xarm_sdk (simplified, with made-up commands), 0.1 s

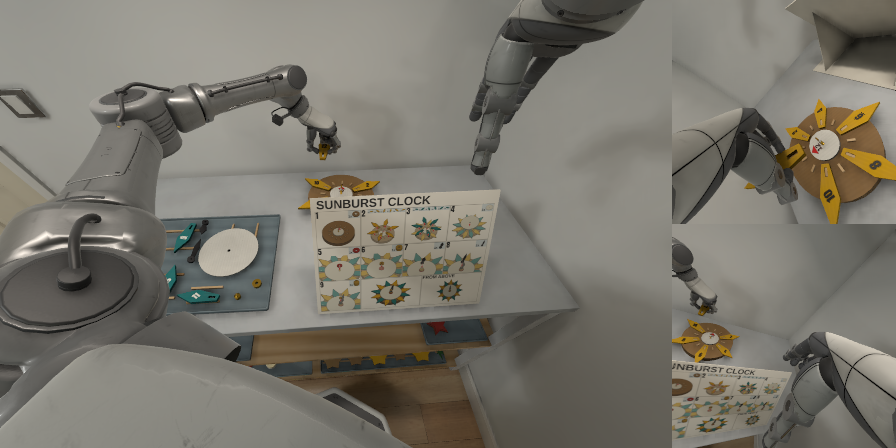R 450 2 1325, 0 0 -100, 100 0 0, 104, tips 9 -10 133, 25 112 135, 7 113 135, -11 113 131. L 736 379 1021, 13 5 -99, -37 93 0, 14, tips 16 -30 123, 18 -71 124, 7 -48 70, -11 -46 62. Base. Head 26 49. Camera 126 36 1479, 59 29 -76, 44 -90 0
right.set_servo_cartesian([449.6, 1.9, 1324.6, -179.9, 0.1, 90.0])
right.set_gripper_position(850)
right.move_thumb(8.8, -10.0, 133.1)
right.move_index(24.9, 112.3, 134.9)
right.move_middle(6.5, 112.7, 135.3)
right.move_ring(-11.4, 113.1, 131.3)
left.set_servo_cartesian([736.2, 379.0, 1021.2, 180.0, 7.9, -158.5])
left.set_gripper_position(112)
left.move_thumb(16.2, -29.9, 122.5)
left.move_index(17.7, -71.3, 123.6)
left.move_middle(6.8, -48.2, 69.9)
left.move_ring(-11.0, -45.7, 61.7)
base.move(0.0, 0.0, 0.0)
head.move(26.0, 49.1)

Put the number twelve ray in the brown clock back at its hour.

right.set_servo_cartesian([449.3, 2.1, 1324.6, -179.9, 0.1, 90.0])
right.move_thumb(8.8, -9.9, 133.1)
right.move_index(24.9, 112.2, 134.9)
right.move_ring(-11.4, 113.0, 131.4)
left.set_servo_cartesian([772.0, 352.2, 982.6, 179.9, 9.3, -158.6])
left.set_gripper_position(0)
left.move_thumb(15.2, -35.8, 120.5)
left.move_index(18.6, -65.6, 121.8)
left.move_middle(6.8, -48.3, 69.9)
left.move_ring(-10.9, -44.9, 62.2)
